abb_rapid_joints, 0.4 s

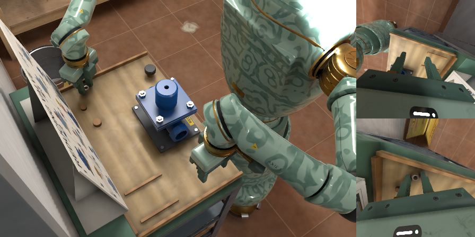R joints 109 36 -106 82 -111 96 -104, 579 -221 28, -1 0 -100, -87 -50 1, 27. L joints 104 50 -71 110 153 -141 -149, 466 238 161, 0 1 -100, 100 9 0, 50. Torso joints 257. Base. Camera 742 456 898, -33 -42 -84, -83 55 4
T_ROB_R: MoveAbsJ [109.1,35.6,-106.0,82.0,-110.8,96.1,-104.4], vmax, fine, tool0;
T_ROB_R: g_MoveTo 26.6;
T_ROB_L: MoveAbsJ [103.5,49.6,-71.3,109.9,152.9,-140.6,-148.8], vmax, fine, tool0;
T_ROB_L: g_MoveTo 49.6;
Set_torso [256.8];
Set_base [0.0,0.0,0.0];

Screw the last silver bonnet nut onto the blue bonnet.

T_ROB_R: MoveAbsJ [108.8,35.6,-106.0,81.9,-110.8,95.8,-104.4], vmax, fine, tool0;
T_ROB_R: g_MoveTo 0.0;
Set_base [0.0,-0.1,0.0];
